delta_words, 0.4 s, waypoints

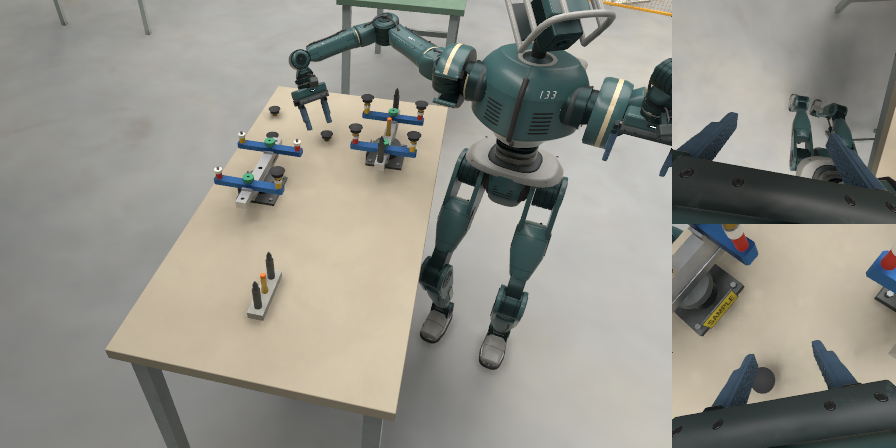R -51 962 1562, 30 87 -40, -80 0 -60, 68. L 678 721 1010, 0 100 0, -87 0 49, 110. Base. Camera 1065, 0 67 74, 100 -1 0

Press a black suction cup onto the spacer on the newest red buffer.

R right 21 down 37 away 50 cw 3 L right 0
